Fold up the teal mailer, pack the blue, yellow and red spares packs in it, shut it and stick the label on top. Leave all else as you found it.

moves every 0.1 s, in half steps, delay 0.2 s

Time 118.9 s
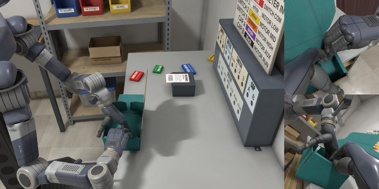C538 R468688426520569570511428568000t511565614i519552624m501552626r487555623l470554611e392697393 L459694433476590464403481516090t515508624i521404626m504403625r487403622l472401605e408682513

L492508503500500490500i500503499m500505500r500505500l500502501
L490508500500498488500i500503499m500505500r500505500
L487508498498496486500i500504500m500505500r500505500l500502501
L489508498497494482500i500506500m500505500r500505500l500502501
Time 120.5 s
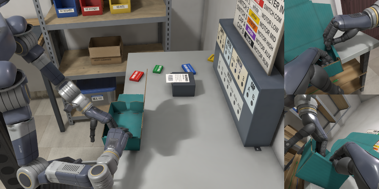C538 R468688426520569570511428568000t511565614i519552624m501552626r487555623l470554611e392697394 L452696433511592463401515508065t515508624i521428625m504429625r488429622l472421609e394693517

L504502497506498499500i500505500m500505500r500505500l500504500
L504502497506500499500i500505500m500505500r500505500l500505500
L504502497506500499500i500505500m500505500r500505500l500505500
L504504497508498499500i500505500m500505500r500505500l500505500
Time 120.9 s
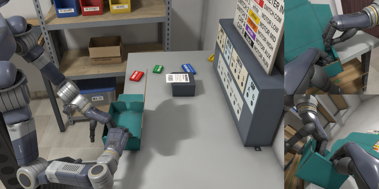C538 R468688426520569570511428568000t511565614i519552624m501552626r487555623l470554611e392697394 L452696433513593467402516507058t515508624i521434625m504435625r488435622l472427609e396692516

L504502497508498499500i500505500m500505500r500505500l500505500
L504502497508498499500i500505500m500505500r500505500l500505500
L504502497510500498500i500505500m500506500r500505500l500506500
L504502497510500500500i500505500m500506500r500505500l500506500
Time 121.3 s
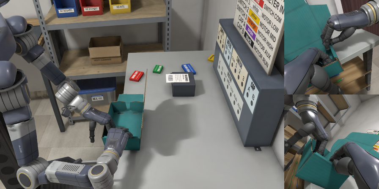C538 R468688426520569570511428568000t511565614i519552624m501552626r487555623l470555611e392697394 L452696432515595472402517507052t515508624i521441625m504441626r488441622l472433609e397690514

L504502497508498501500i500505500m500506500r500505500l500506500
Li500505500r500505500l501506500
Lt500495501i500501499m500501499r500505500l501510500
Lt500489502i500503498m500502498r500502499
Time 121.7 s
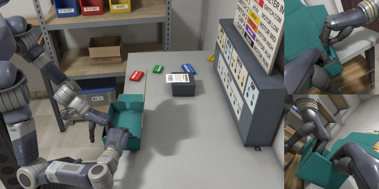C538 R468688426520569570511428568000t511565614i519552624m501552626r487555623l470555611e392697394 L452696432515596478402517507047t515508624i521446626m504447626r487446622l472440609e399689513

Lt500484502i499506497m500503497r501504498
Lt500487502m500504498
R504544509 Lt500491501r500502499l500502499
Li500505498
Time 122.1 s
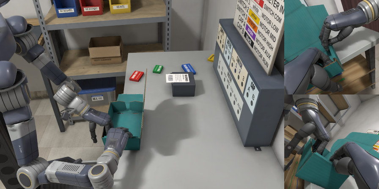C538 R468688426519569570511428568000t511565614i519552624m501552626r487556623l470555611e392697394 L452696432515596478402517507030t515493626i520448624m504448625r488449622l473449610e399689512

R504544509497498517500
hold
hold
hold
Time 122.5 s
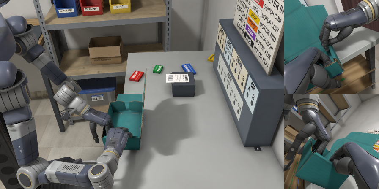C538 R468688426519569570511428568000t511565614i519552624m501552626r487556623l470555611e392697394 L452696432515596478402517507025t515489627i521449624m504449624r487449621l472450609e399689512

Lt501485497i499511498m501509499
Rt507506496i501486494m503490495r501494497l502496499 Lt501481495i499512497
Rt506492503i501495497m502498497r500501498l501501499
Rt502474509i501511501m502512500r499514501l500511499 Lm500506497
Rt501459511i500520502m502518500r499514499l501516499 Lt500499500
